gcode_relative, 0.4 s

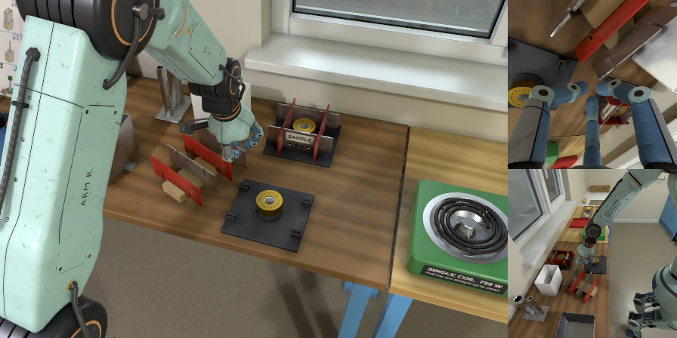R 490 175 935, 30 11 -95, 88 34 32, 13, tips 0 -15 144, 12 7 144, -13 8 144. Base. Camera -11 -336 1624, 50 47 -73, 67 -74 -2

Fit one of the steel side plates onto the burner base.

G91 G1 X20.5 Y67.7 Z-3.6 A6.3 B2.1 C-13.0 S22.4
M100 (thumb) 0.0 -9.1 4.6
M100 (index) 11.4 6.2 6.4
M100 (middle) -9.7 6.1 5.2
